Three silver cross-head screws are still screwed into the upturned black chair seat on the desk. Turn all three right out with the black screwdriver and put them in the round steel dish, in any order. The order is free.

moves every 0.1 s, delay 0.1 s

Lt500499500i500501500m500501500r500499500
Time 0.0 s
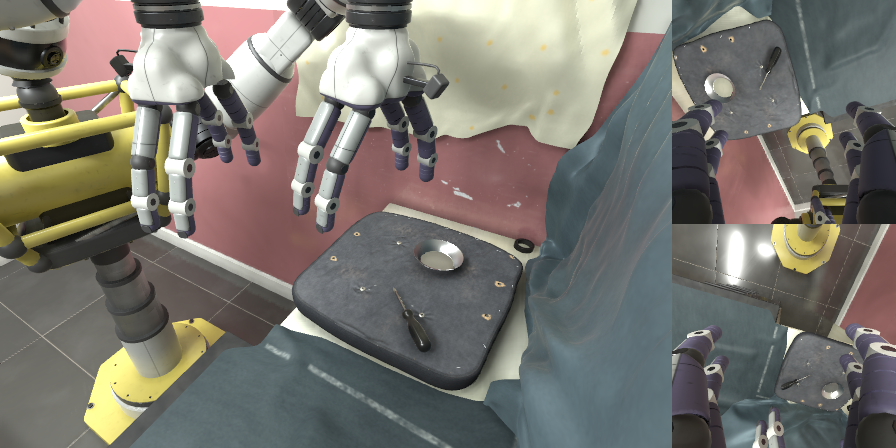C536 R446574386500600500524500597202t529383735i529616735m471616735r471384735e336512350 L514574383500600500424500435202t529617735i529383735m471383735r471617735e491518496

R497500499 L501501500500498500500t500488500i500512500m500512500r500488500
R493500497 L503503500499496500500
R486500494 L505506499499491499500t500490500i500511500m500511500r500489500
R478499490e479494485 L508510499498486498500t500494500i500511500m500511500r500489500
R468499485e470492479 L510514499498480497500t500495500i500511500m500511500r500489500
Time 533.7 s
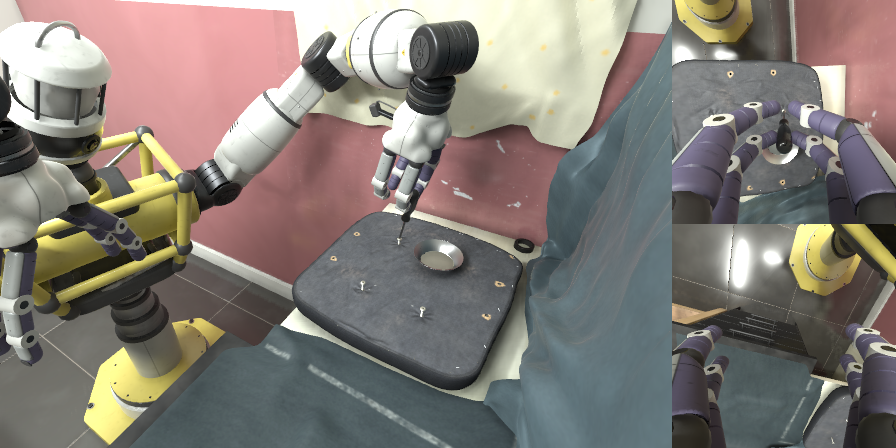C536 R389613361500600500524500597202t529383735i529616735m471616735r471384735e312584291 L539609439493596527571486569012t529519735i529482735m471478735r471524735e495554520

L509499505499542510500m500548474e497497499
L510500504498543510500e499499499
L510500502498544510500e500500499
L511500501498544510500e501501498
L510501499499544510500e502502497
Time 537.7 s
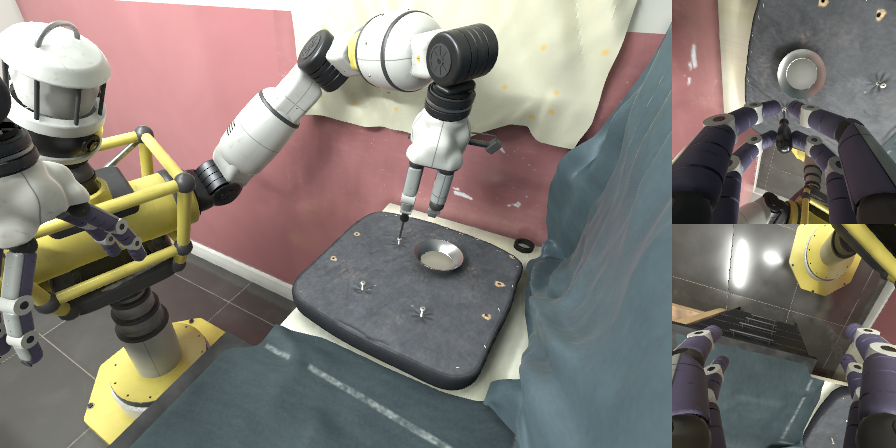C536 R389613361500600500524500597202t529383735i529616735m471616735r471384735e312584291 L551611432499597524477523405012t529519735i529482735m471478735r471524735e494552512

L500501512502454487500e501501509
L498501511503454487500e501501509
L496501511503454488500e500500508
L494501510503454488500e500500507
L493501508502455488500e500501507
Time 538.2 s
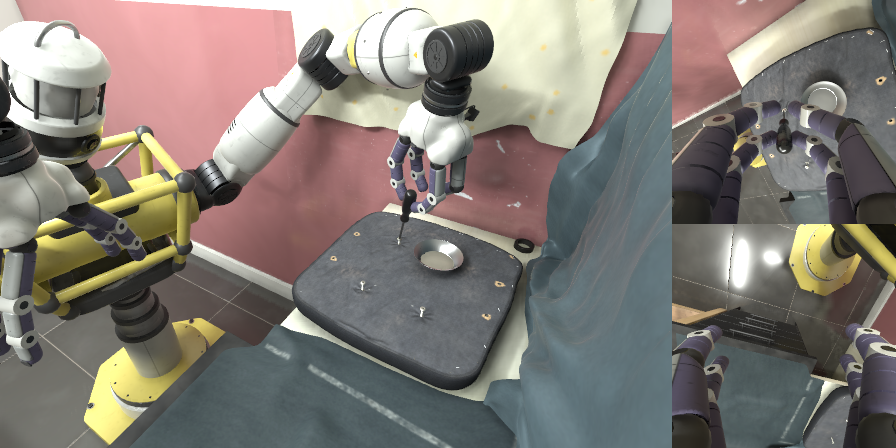C536 R389613361500600500524500597202t529383735i529616735m471616735r471384735e312584291 L549609439499596527569520431012t529519735i529482735m471478735r471524735e494552517

L492502507502456489500e499499505
L491502506503455489500e499500504
L491503503503456489500e500500502
L490503501503456490500e500500502
L490503500503455490500e500500501
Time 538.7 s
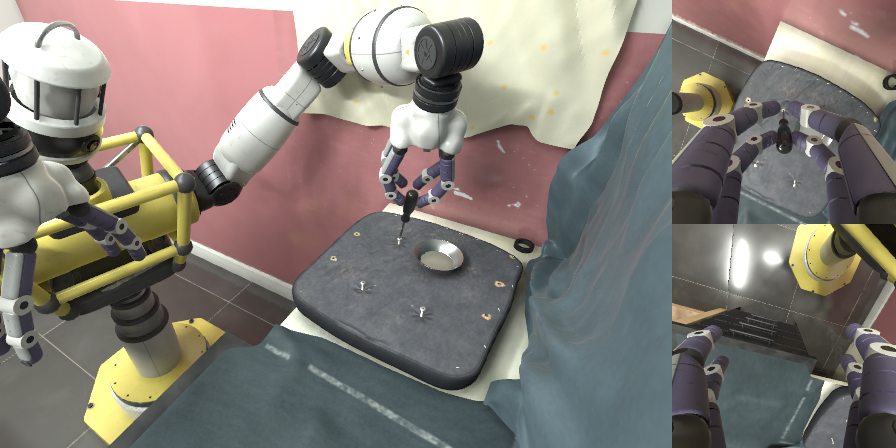C536 R389613361500600500524500597202t529383735i529616735m471616735r471384735e312584291 L545609440497596527600504496012t529519735i529482735m471478735r471524735e493551519

L490504499503455489500e500500500
L491504496503456490500e499500499
L492505495502456490500e500500497
L493505494502455490500e500500497
L494505492502455490500e501500496
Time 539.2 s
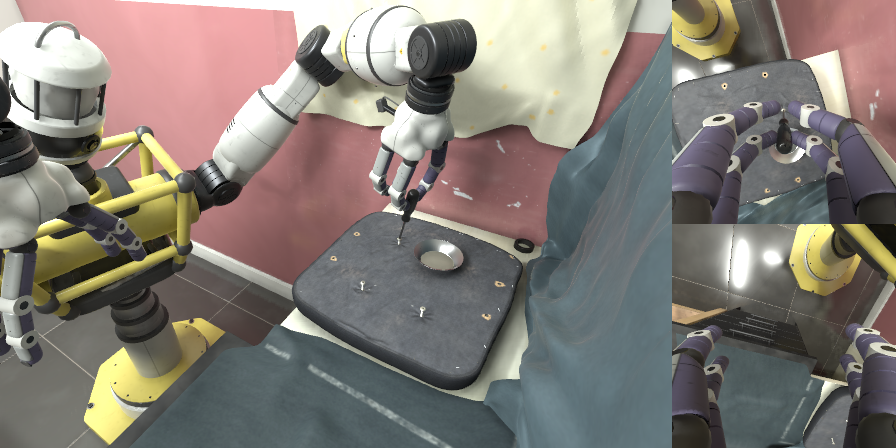C536 R389613361500600500524500597202t529383735i529616735m471616735r471384735e312584291 L539609438494596526568484572012t529519735i529482735m471478735r471524735e492550520

L496506491503456490500e501500494
L497506491502460491500e507506496
L498506492502467493500e515515500
L500505496501477495500e515515501
L501504499500490499500e509509501
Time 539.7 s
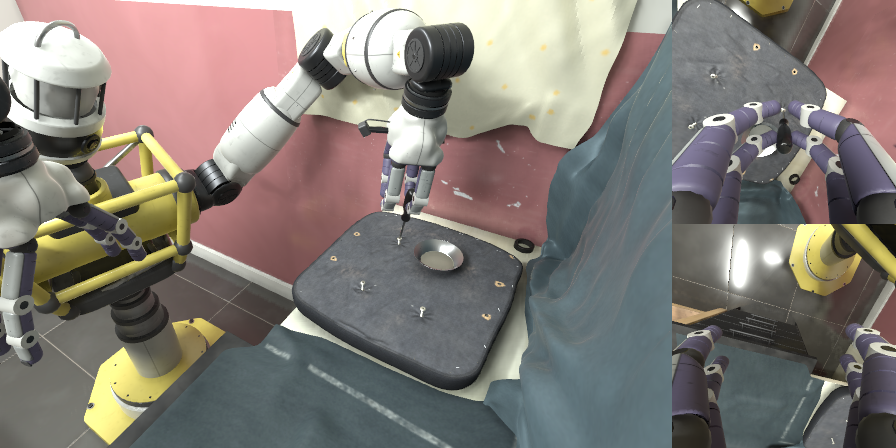C536 R389613361500600500524500597202t529383735i529616735m471616735r471384735e312584291 L537610434494597525501475597012t529519735i529482735m471478735r471524735e494552518

Le505505501
hold
hold
hold
hold
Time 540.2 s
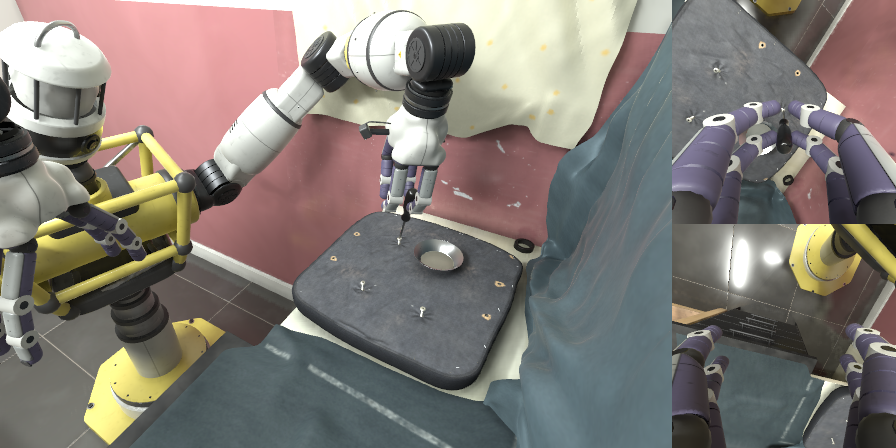C536 R389613361500600500524500597202t529383735i529616735m471616735r471384735e312584291 L537610434493597524497475597012t529519735i529482735m471478735r471524735e495554518

hold
hold
hold
L501501503500510503500
L501498505499523506500e504505502
L502497508499533509500e500500502
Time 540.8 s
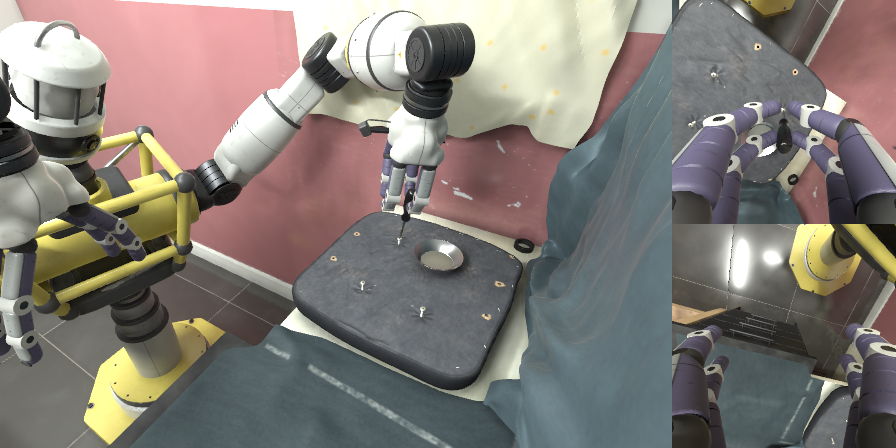C536 R390613361500600500524500597202t529383735i529616735m471616735r471384735e312584291 L537610435493597525515476596012t529519735i529482735m471478735r471524735e496555519

L503497509499538510500e496496502
L505497509498541511500e495494502
L506499508499541511500e496496501
L507499507499542510500e496496500
L509499505499542509500e497497499
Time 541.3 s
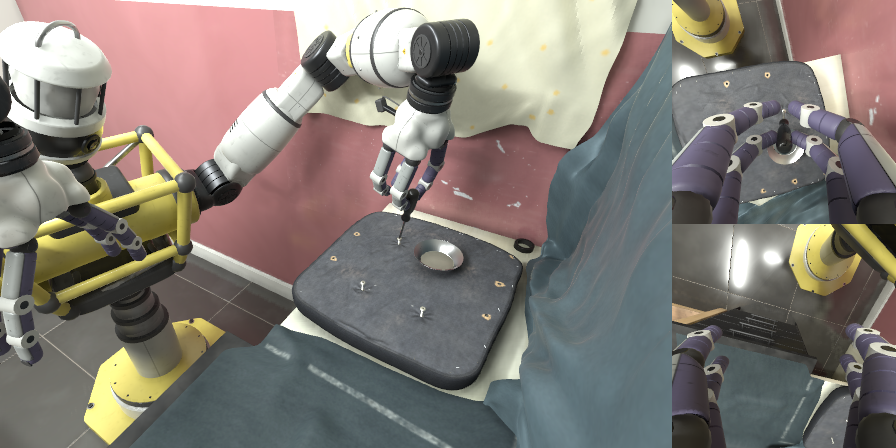C536 R389613361500600500524500597202t529383735i529616735m471616735r471384735e312583291 L540609439493596527576488563012t529519735i529482735m471478735r471524735e495554520

L510499504498543510500e499499499
L511500502498544511500e500500498
L511500501499544510500e501501497
L510501499499544510500e502502497
L510501497498544510500e504503497
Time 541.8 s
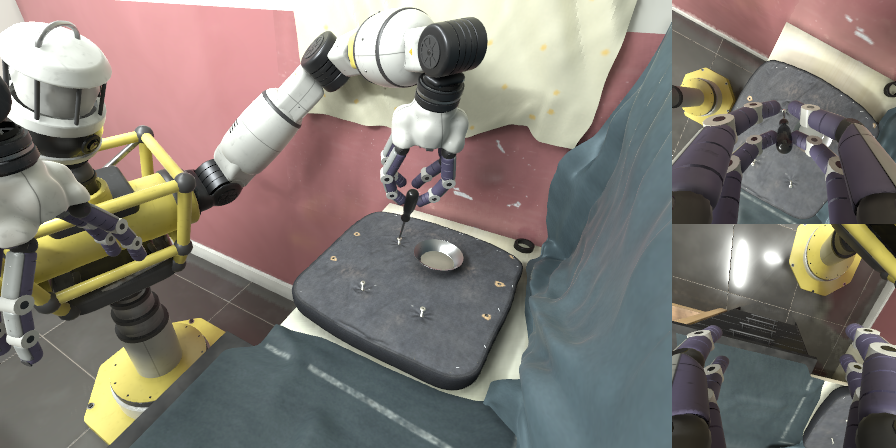C536 R389613361500600500524500597202t529383735i529616735m471616735r471384735e312584291 L545608441496596528599508486012t529519735i529482735m471478735r471524735e495554519

L510502495498544510500e504504497
L509502494498546510500e505505496
L508503492498546511500e506506495
L507503491498546511500e506507495
L504503490498545511500e505506496
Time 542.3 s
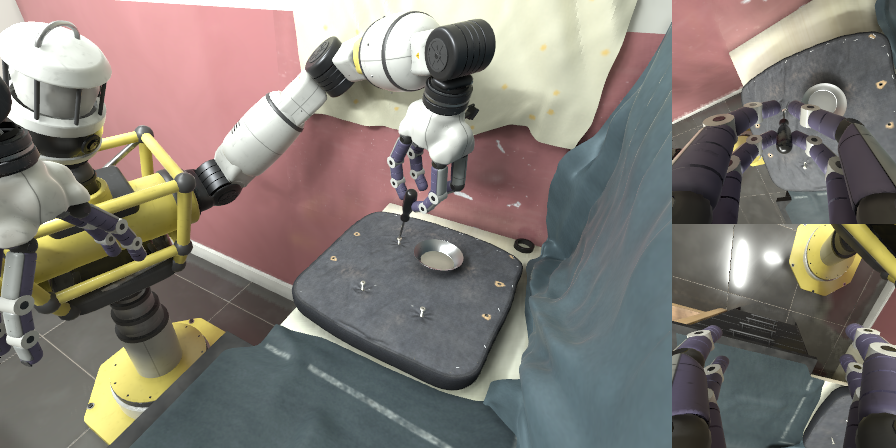C536 R390613361500600500524500597202t529383735i529616735m471616735r471384735e312584291 L551610437498596526550524417012t529519735i529482735m471478735r471524735e498557517

L502503489498547511500e506507496
L500503489498546511500e506506496
L498503489498546511500e505506497
L497503489497548512500e504505497
L495502490498548512500e503504498
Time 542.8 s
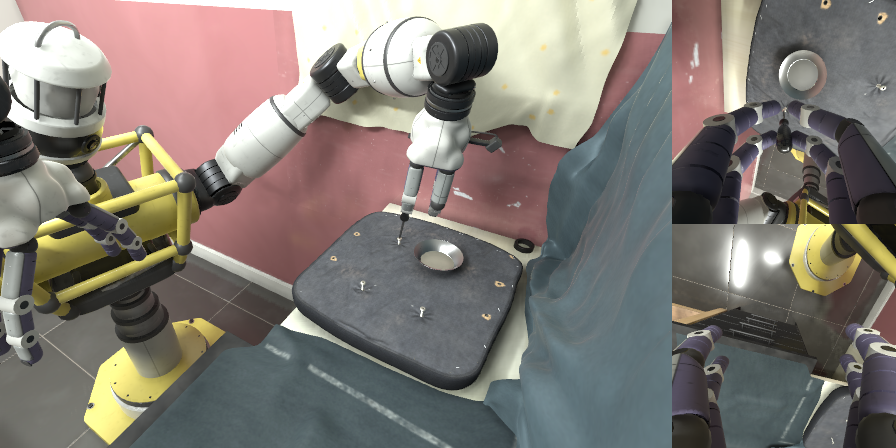C536 R389613361500600500524500597202t529383735i529616735m471616735r471384735e312583291 L551611431499597524461522410012t529519735i529482735m471478735r471524735e502560514

L493502492498547512500e503503498
L490501493498546512500e501502500
L489501494498547512500e500501500
L489501496498547512500e499499501
L488499499498547512500e498497502
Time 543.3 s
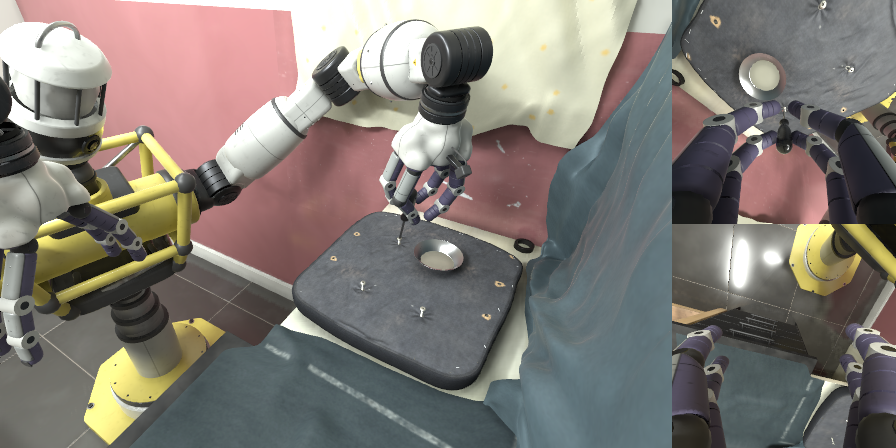C536 R390613361500600500524500597202t529383735i529616735m471616735r471384735e312584291 L545612427497598522401500485012t529519735i529482735m471478735r471524735e503562513

L489499501498547512500e497497503
L490499503498545512500e497496503
L491499504499543512500e496496503
L492499505499536510500e496496503
L494500504499525507500e497497504
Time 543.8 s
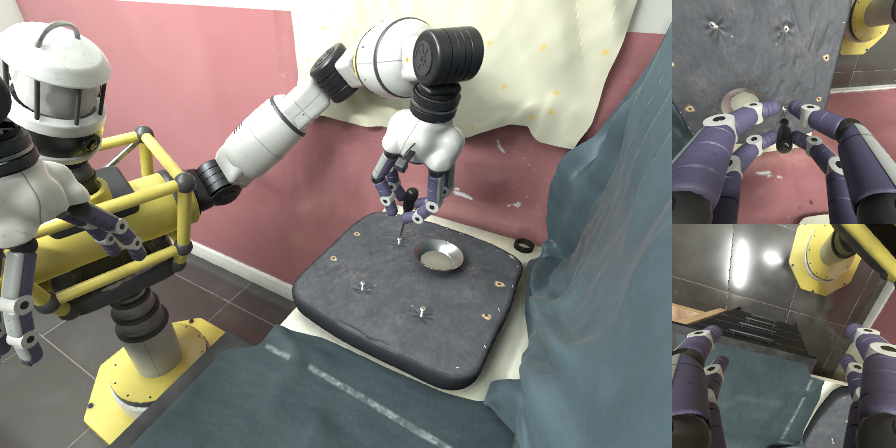C536 R389613361500600500524500597202t529383735i529616735m471616735r471384735e312584291 L540611429494597522425481563012t529519735i529482735m471478735r471524735e501560515

L500502501500501500500e501500501
L505505498501479495500e504504499
L508506496502461491500e499499496
L511506495502451488500e492492494
L513505497502447487500e489488495
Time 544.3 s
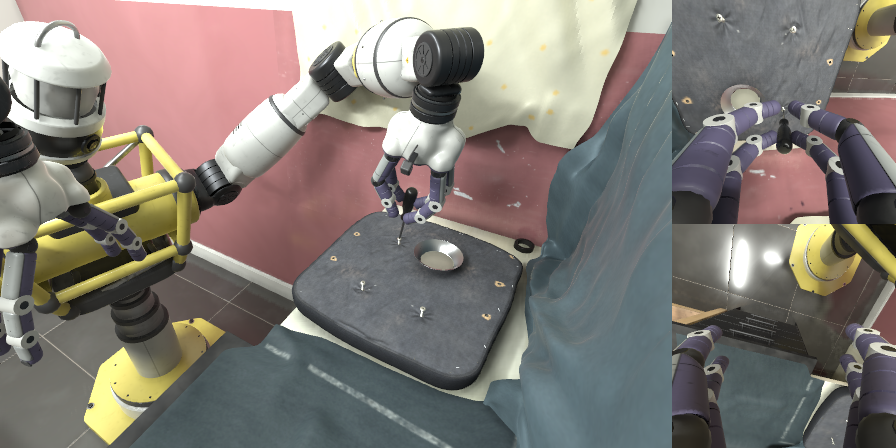C536 R389613361500600500524500597202t529383735i529616735m471616735r471384735e311584291 L541612428495597522407487536012t529519735i529482735m471478735r471524735e501559514

L514504501501447486500e488486497
L513503503501449486500e488488500
L512503505501450486500e489489501
L512503507501451487500e493493503
L510502509501453487500e498498507
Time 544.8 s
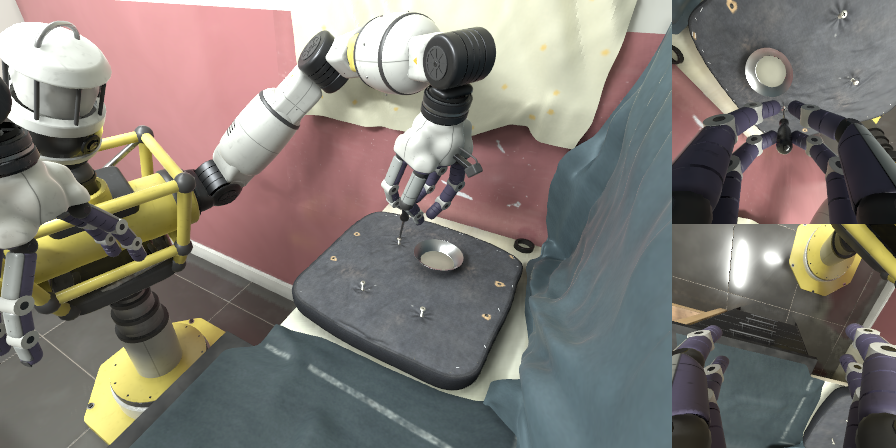C536 R389613361500600500524500597202t529383735i529616735m471616735r471384735e312584291 L548612428497597523418511443012t529519735i529482735m471478735r471524735e494552510

L508501511501453487500e501501509
L506501511501453487500e502502510
L504501512502453487500e502502510
L502501512502454487500e501501509
L500501512502454487500e501501510
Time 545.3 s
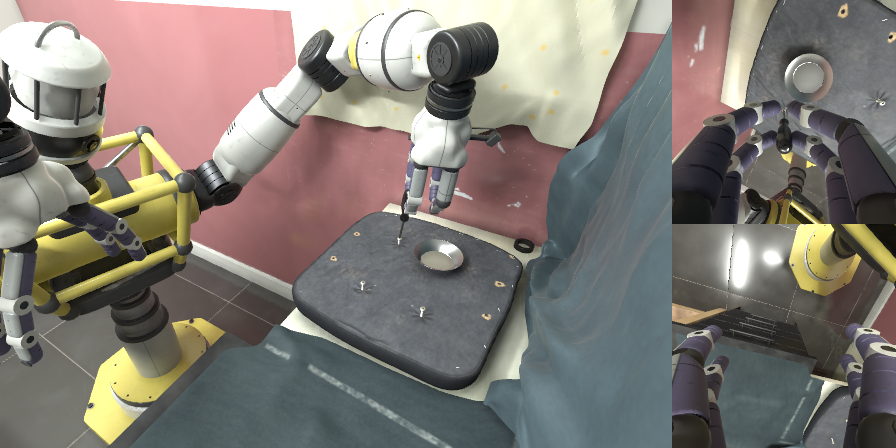C536 R389613361500600500524500597202t529383735i529616735m471616735r471384735e312584291 L551611434499597524496524403012t529519735i529482735m471478735r471524735e494552513

L498501511502455488500e501501508
L496501511502454488500e500500508
L494501511503454488500e500500507
L493501509503454489500e500500506
L492502506502456489500e500500505
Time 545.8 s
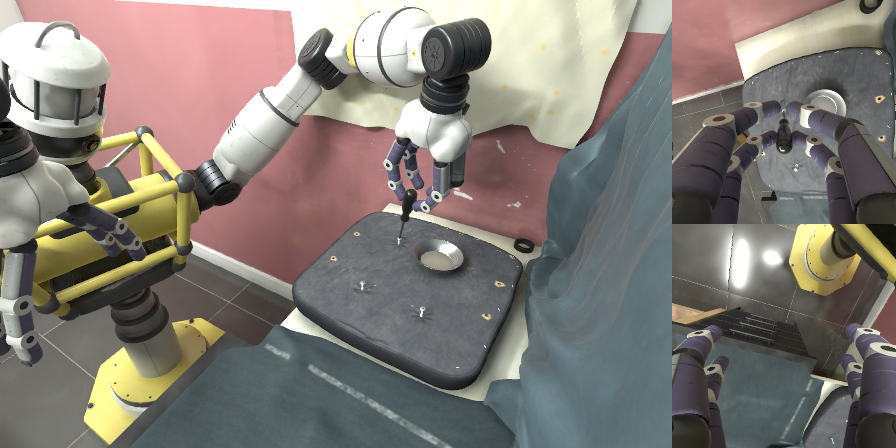C536 R389613361500600500524500597202t529383735i529616735m471616735r471384735e312584291 L549609439499596527575519436012t529519735i529482735m471478735r471524735e493552517

L490502505503456489500e499500505
L490502504503456489500e499499503
L490503502503456489500e499499502
L490503500503456490500e500500501
L490504498502456490500e500500500
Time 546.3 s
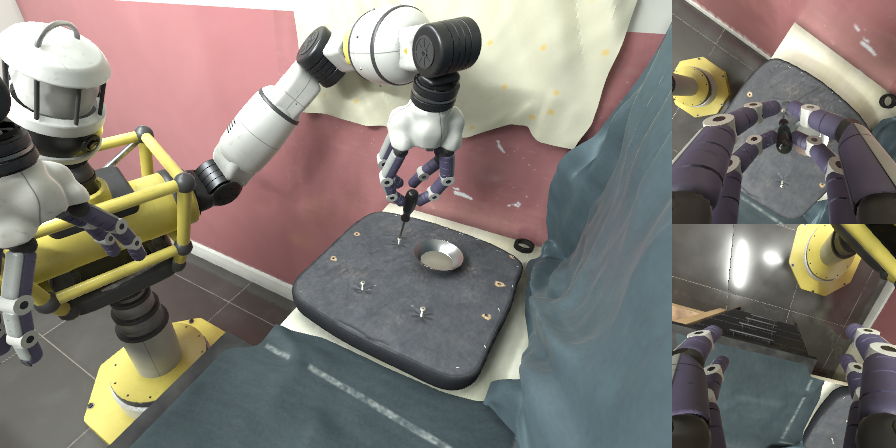C536 R389613361500600500524500597202t529383735i529616735m471616735r471384735e312584291 L543609440496596527598498522012t529519735i529482735m471478735r471524735e492551520

L491504497502455490500e500500499
L492505495503456490500e500500497
L493505493503455490500e500500496
L493505492502455490500e501500495
L495506491502456490500e501501496
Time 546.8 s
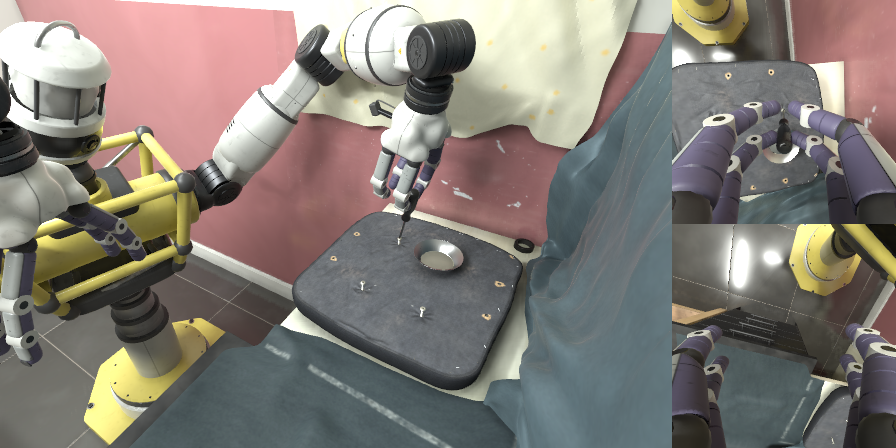C536 R389613361500600500524500597202t529383735i529616735m471616735r471384735e312584291 L538609437494596526547480586012t529519735i529482735m471478735r471524735e491550519

L497506492502460491500e507506497
L499506493502466493500e515514499
L501505496501477496500e515515500
Le509510501
L500504500
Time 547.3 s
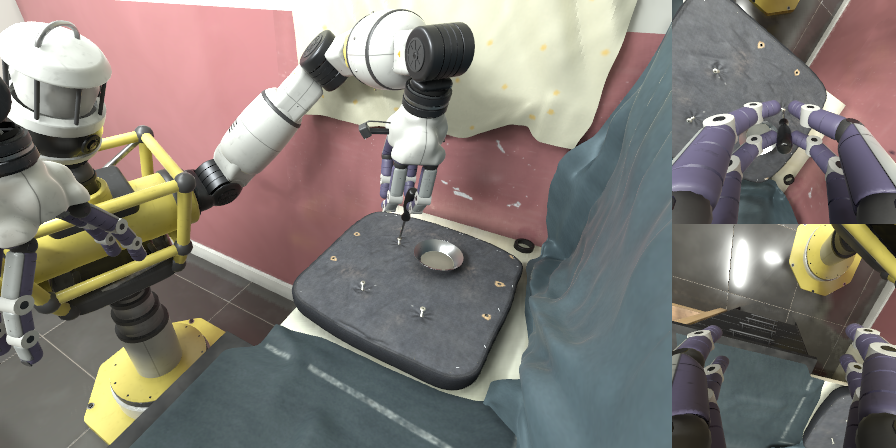C536 R389613361500600500524500597202t529383735i529616735m471616735r471384735e311584291 L537610434493597525497475597012t529519735i529482735m471478735r471524735e495553518

L500504500500500501500
hold
hold
hold
hold
L501500503500510503500
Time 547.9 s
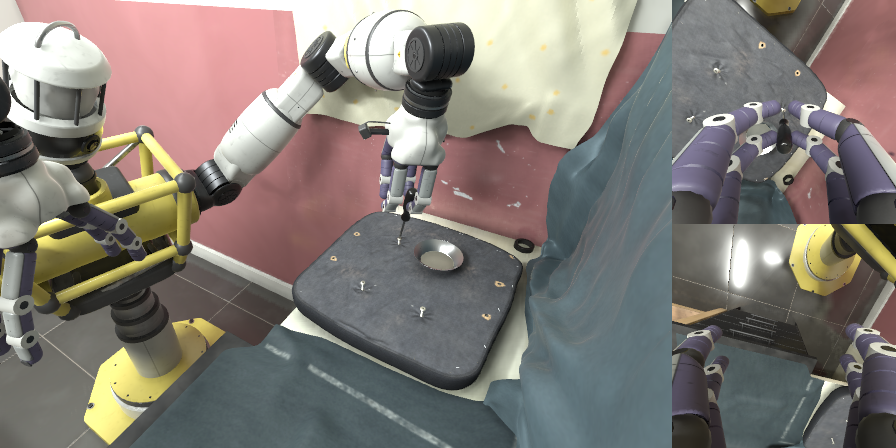C536 R389613361500600500524500597202t529383735i529616735m471616735r471384735e312584291 L537610433493597525497475597012t529519735i529482735m471478735r471524735e495554518

L502498506499523506500m500548475e505505503
L503497508498533509500e500500504
L503497509498539511500e496496503
L504497509499541511500e495495501
L506498508499542510500e496495500
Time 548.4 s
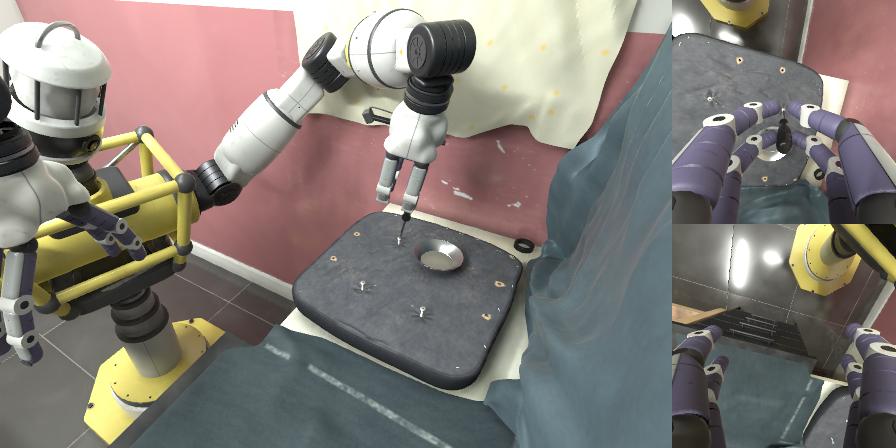C536 R389613361500600500524500597202t529383735i529616735m471616735r471384735e312584291 L538609437493596526551482584012t529519735i529482735m471478735r471524735e495554520

L507498507499542510500e496496500
L509499505499542510500e497497499
L510500504499542510500m500548474e499499499
L510500502499544510500e500500499
L510500501498543509500e501501498
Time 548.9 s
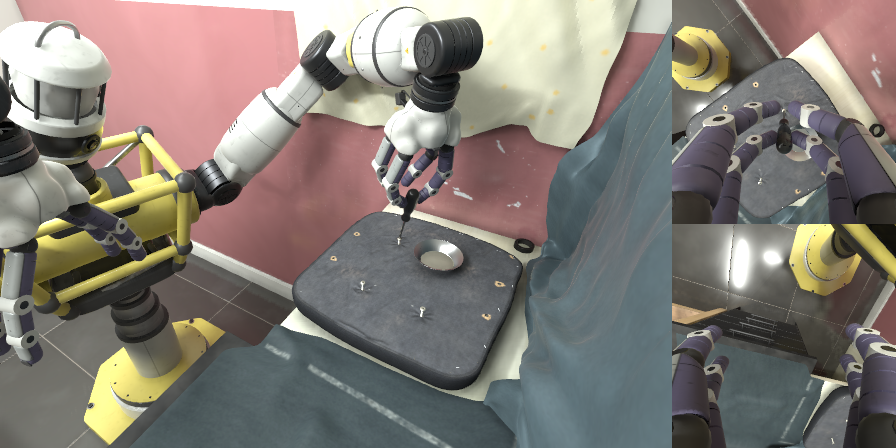C536 R390613361500600500524500597202t529383735i529616735m471616735r471384735e312583291 L543608441494596528598500519012t529519735i529482735m471478735r471524735e495553519

L511501499498543510500e502502498
L511501497498544510500e504504496
L510501495498544510500e504504496
L508502494498546510500e505505496
L507503492498545510500e506505496
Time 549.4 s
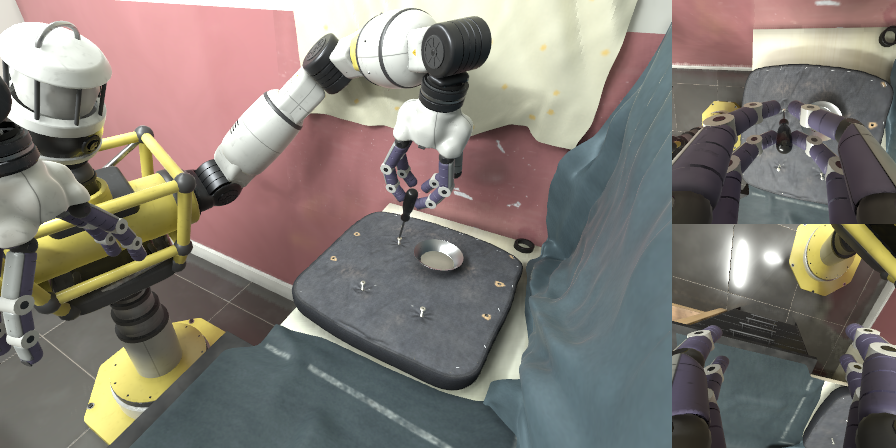C536 R389613361500600500524500597202t529383735i529616735m471616735r471384735e312584291 L548609439497596527583517447012t529519735i529482735m471478735r471524735e497555518

L506503491498546511500e506506495
L505502490498545511500e506506495
L503503489498546511500e506507495
L501503489498547511500e505506496
L498503489498547511500e505506497
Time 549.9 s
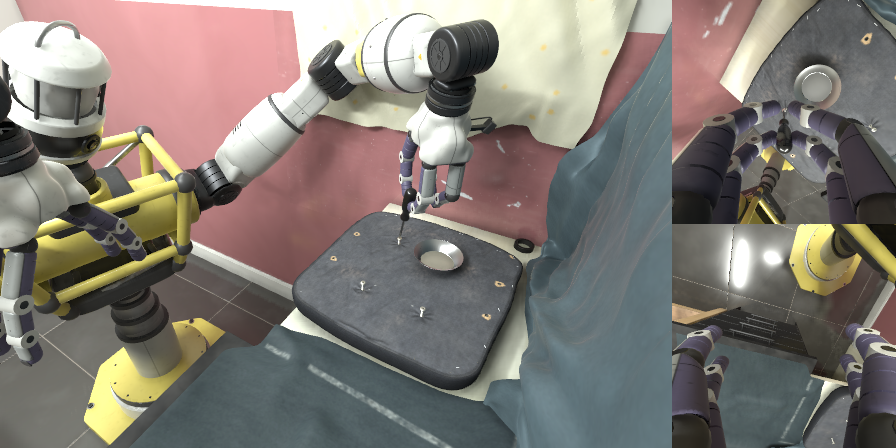C536 R390613361500600500524500597202t529383735i529616735m471616735r471384735e312584291 L551610434499597525497525403012t529519735i529482735m471478735r471524735e501560514

L496503489498547511500e504505498
L494502491498547512500e503504498
L493502492498546512500e502503499
L491502493498546512500e502503500
L490501494498548512500e501501500
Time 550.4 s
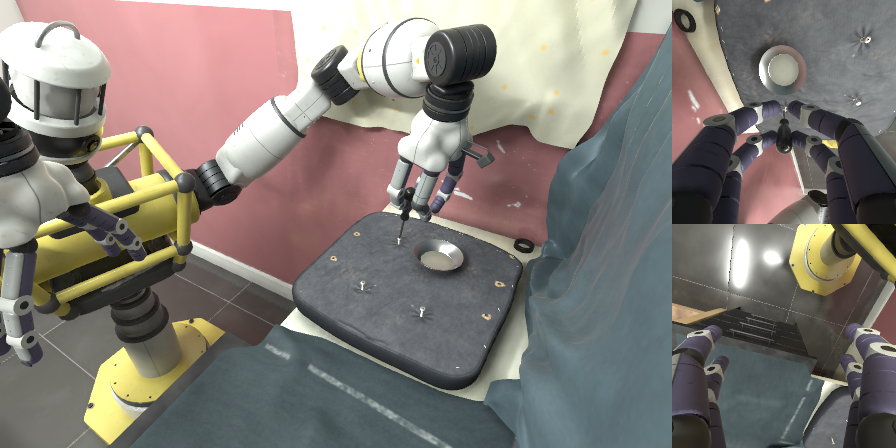C536 R389613361500600500524500597202t529383735i529616735m471616735r471384735e312584291 L548611428498597522418511443012t529519735i529482735m471478735r471524735e503562513

L489500496498548512500e499499502
L488499499498546512500e498497502
L489499501498546512500e497497503
L489499503498547512500e497496503
L489499504498545512500e495495504
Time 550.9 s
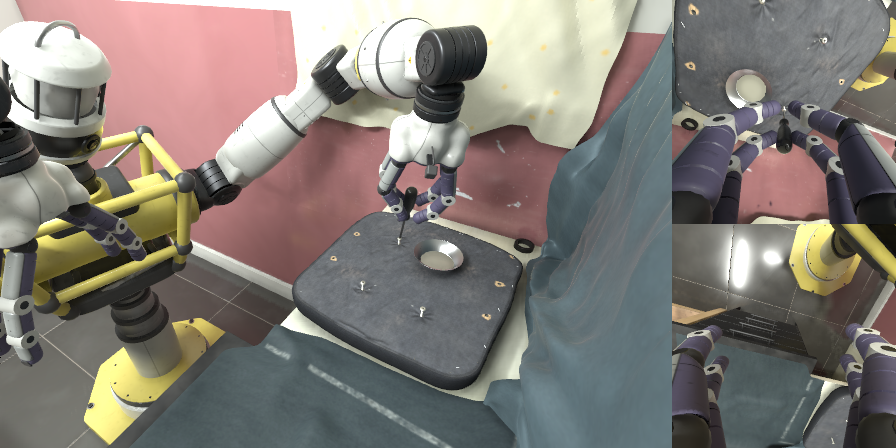C536 R389613361500600500524500597202t529383735i529616735m471616735r471384735e312584291 L542611427496598521406489531012t529519735i529482735m471478735r471524735e502561515

L492499505499536510500e496495503
L496500504500523506500e498497502
L501503501500499500500e501501500
L504505497501477495500e502503498
L509506495502460490500
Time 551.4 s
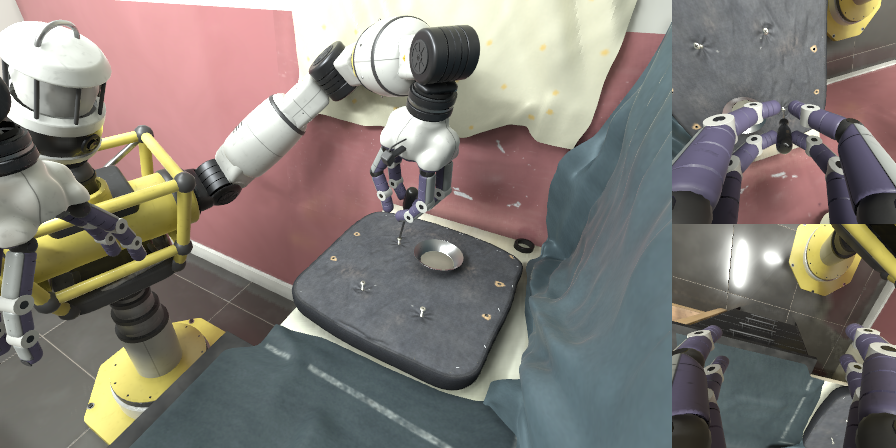C536 R389613361500600500524500597202t529383735i529616735m471616735r471384735e312584291 L539611429494597522428481566012t529519735i529482735m471478735r471524735e501560516

L512505496502450488500
L513505498501447487500e489488496
L514504501501447486500e486485497
L512503503501449486500e487486499
L512503505501451487500e489489501
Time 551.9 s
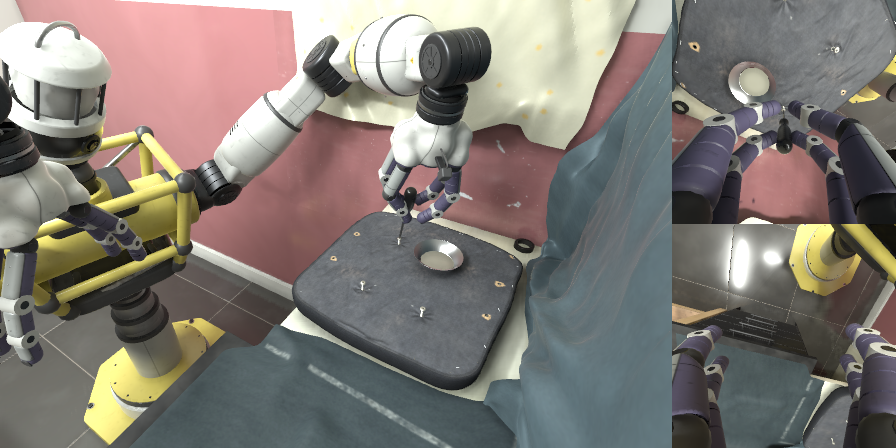C536 R389613360500600500524500597202t529383735i529616735m471616735r471384735e312584291 L546612427497597522403502475012t529519735i529482735m471478735r471524735e495553511

L511502507501452487500e494494504
L510502509501452487500e499499507
L508501511501452487500e501501509
L506501512501454487500e502502510
L504501512502454487500e502502510
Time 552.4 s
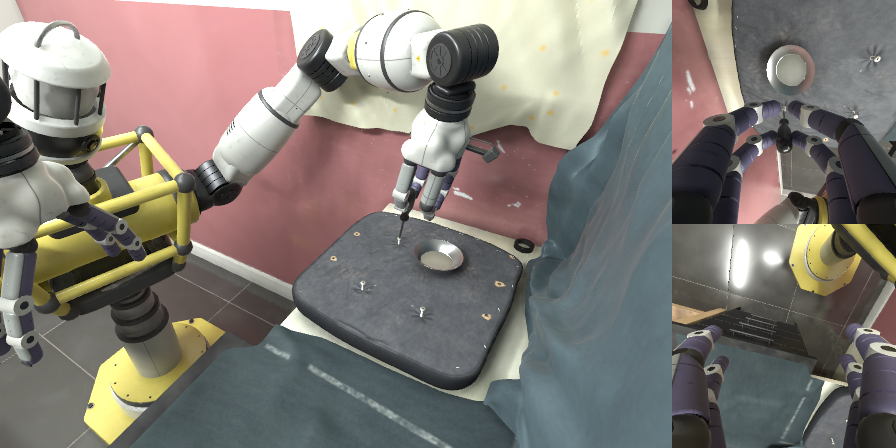C536 R389613361500600500524500597202t529383735i529616735m471616735r471384735e312584291 L550611431498597523454520414012t529519735i529482735m471478735r471524735e493552511

L502501512502454487500e501501509
L500501512502454488500e501501509
L497501512502453488500e501501509
L496501511502455488500e500500508
L494501510503454488500e500500507
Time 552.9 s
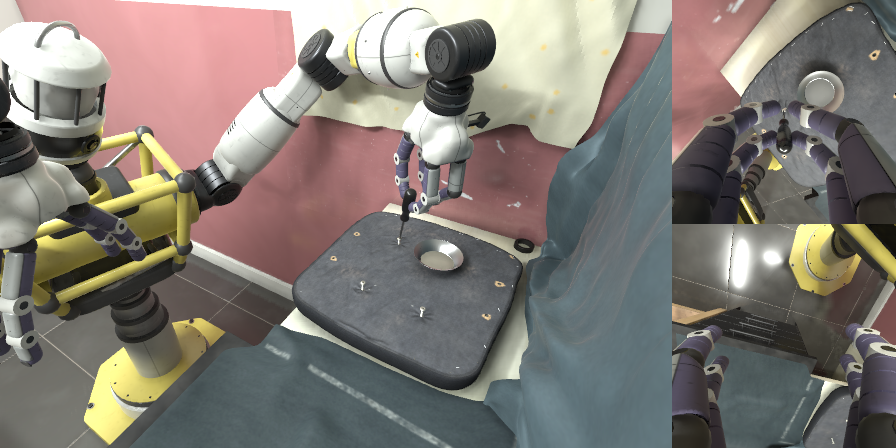C536 R389613361500600500524500597202t529383735i529616735m471616735r471384735e312584291 L551610437499597525540524412012t529519735i529482735m471478735r471524735e494552515

L493502508503455489500e500500506
L491502506503456489500e500500505
L490502505503456489500e499500504
L490502503503455489500e499500503
L490503502503456489500e499500502
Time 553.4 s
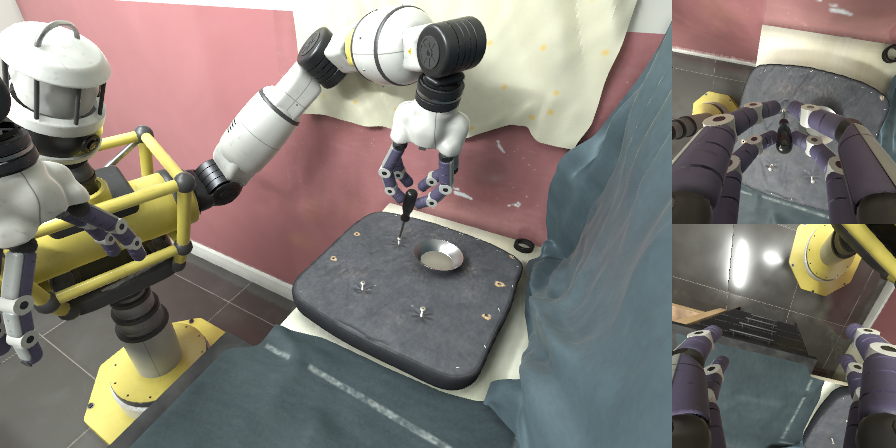C536 R389613361500600500524500597202t529383735i529616735m471616735r471384735e312584291 L545608440497596527598508482012t529519735i529482735m471478735r471524735e493551519

L490503500503455489500e499499501
L490504498502456490500e500499500
L491504496502456490500e500500499
L491504495502455490500e500500497
L493505493502456490500e500500496
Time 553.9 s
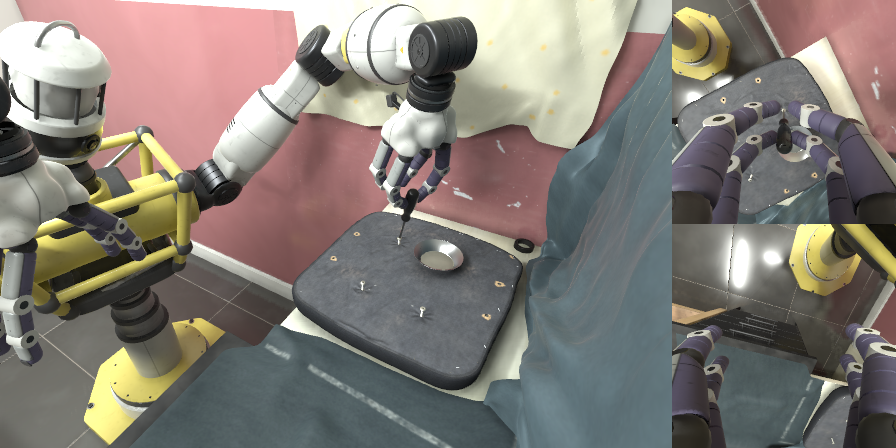C536 R389613361500600500524500597202t529383735i529616735m471616735r471384735e312584291 L540608440495596527583489554012t529519735i529482735m471478735r471524735e492550520

L494505492502455490500e501500495
L495506491502456490500e502501495
L497506492502461491500e508507497
L499505493502468493500e516515499
L501505496501480497500e515514500
